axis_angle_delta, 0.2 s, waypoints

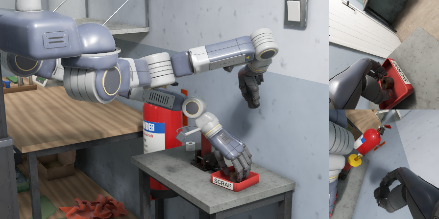R 676 -126 248, 30 4 -95, 32 94 14, 27, tips 15 24 124, 24 66 125, 6 67 125, -10 43 56, -22 42 51. L 580 -149 29, 34 2 -94, -5 100 1, 39, tips 16 -19 124, 21 -73 125, 4 -73 126, -12 -70 122, -28 -72 109. Base. Camera -450 -1202 620, 57 78 -25, 80 -60 -2

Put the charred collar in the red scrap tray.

right position: 0.0 0.0 0.0; gripper: 1.3; thumb: 0.1 2.1 -0.6; index: -0.1 -0.9 -0.2; middle: 0.0 -1.1 -0.5; ring: 0.0 0.0 0.0; little: 0.1 0.0 0.0
left position: 0.0 0.2 2.5; rotation: -0.05 -0.75 0.66 0.3; gripper: 5.6; thumb: 0.0 0.8 0.0; index: 0.0 -0.8 0.0; middle: 0.0 -0.9 0.0; ring: 0.0 -1.2 0.0; little: 0.0 -1.2 0.0
base: 0.0 0.0 0.0
